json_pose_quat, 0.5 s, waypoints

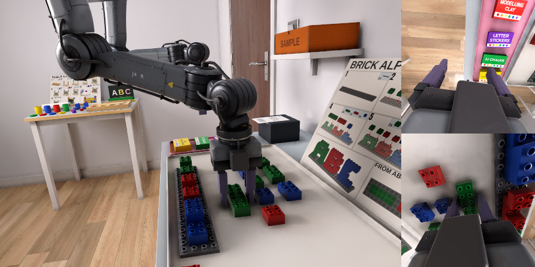R 380 -351 782, 0 0 -100, -100 -8 0, 44. L 320 140 881, 0 0 -100, 0 -100 0, 94. Base. Camera 323 -821 1062, -2 96 -28, 100 0 -7
{"right": {"position": [0.380, -0.351, 0.782], "rotation": [0.001, -0.736, 0.677, 0.000], "gripper": 0.044}, "left": {"position": [0.320, 0.140, 0.881], "rotation": [0.000, -1.000, 0.000, 0.000], "gripper": 0.094}, "base": [0.000, 0.000, 0.000]}

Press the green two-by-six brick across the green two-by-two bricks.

{"right": {"gripper": 0.016}}
